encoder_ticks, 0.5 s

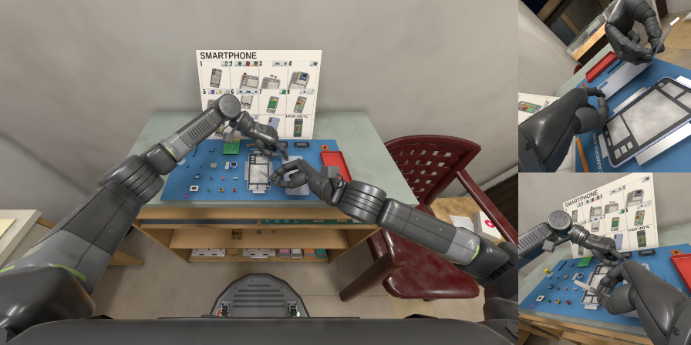R joints 32 53 -52 137 23 -48 103, 387 -52 71, 10 81 -58, 99 -10 3, 3, tips 15 38 124, 24 56 125, 6 55 125, -10 43 56, -22 41 51. L joints 67 13 -60 63 95 -71 -58, 529 -37 15, -1 -16 -99, 9 98 -16, 0, tips 32 -78 94, 29 -110 121, 5 -40 64, -10 -37 59, -22 -37 55. Torso joints 292. Base. Head 0 50. Camera 88 -2 495, 61 0 -79, 0 -100 0
2413,2653,1458,3606,2308,1506,3222,3,15,38,124,24,56,125,6,55,125,-10,43,56,-22,41,51,2809,2199,1363,2768,3131,1241,1390,0,32,-78,94,29,-110,121,5,-40,64,-10,-37,59,-22,-37,55,292,0,0,2048,2047,2618

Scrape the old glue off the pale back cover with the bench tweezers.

2465,2625,1452,3525,2373,1533,3174,0,16,54,118,22,47,121,6,47,121,-11,43,56,-21,41,51,2810,2197,1356,2767,3123,1240,1393,0,33,-78,94,28,-104,123,5,-40,64,-10,-38,59,-22,-37,55,292,0,0,2048,2045,2617
